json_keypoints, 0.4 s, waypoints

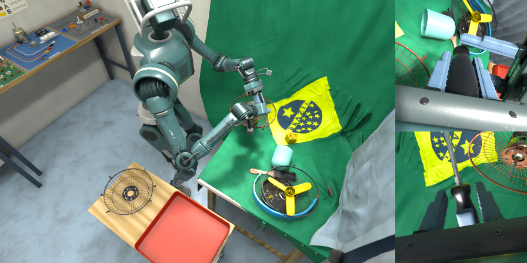R 505 -102 1001, 54 61 -58, -78 11 -61, 41. L 495 -82 1015, 45 -61 -66, -46 -79 41, 29. Base. Camera 340 -892 1820, -12 61 -78, 99 15 -4
{"right": {"points": [439.8, -175.3, 1070.8, 528.6, -105.7, 1019.7, 481.2, -98.8, 982.7]}, "left": {"points": [441.6, -8.5, 1094.0, 484.0, -100.9, 1025.6, 506.8, -62.1, 1005.1]}, "base": [0.0, 0.0, 0.000]}

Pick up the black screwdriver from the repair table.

{"right": {"points": [402.4, -218.5, 1109.3, 491.2, -149.0, 1058.2, 443.8, -142.0, 1021.2]}, "left": {"points": [441.4, -8.7, 1094.4, 490.8, -89.4, 1019.9, 499.9, -73.7, 1011.6]}}
